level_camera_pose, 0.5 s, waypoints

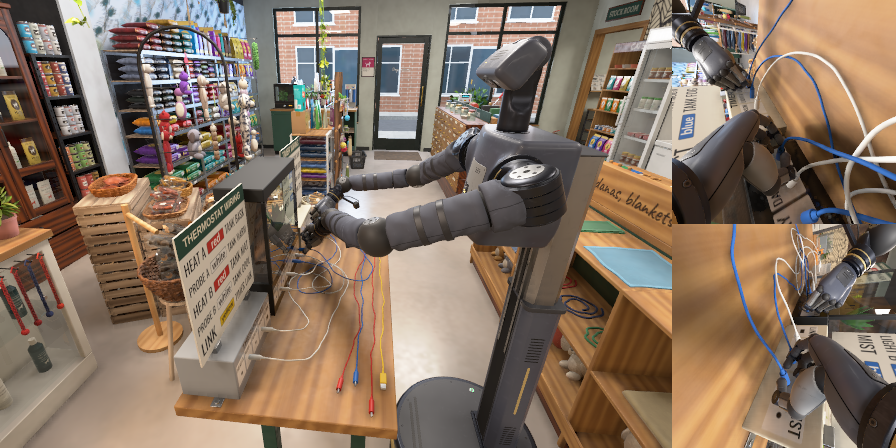R -97 601 1311, -66 75 7, -11 0 -99, 7, tips 18 32 107, 18 63 108, 7 44 69, -10 42 61, -22 40 55. L -122 603 1086, -67 74 -4, -11 -15 -98, 5, tips 18 -33 105, 18 -61 108, 6 -44 66, -9 -40 59, -22 -40 53. Base. Camera 1526, 0 41 91, 100 0 0
R476650578434575507489500401007t500500500i500500500m500500500r500500500l500500500 L470651522433574496489485402005t500500500i500500500m500500500r500500500l500500500 B500500500

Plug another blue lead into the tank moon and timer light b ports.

R476651578434575507489500401007t499500500m499500504r500499505l501499505 L470651522433574496489484402006t499501501m500500508r499500504l500500504
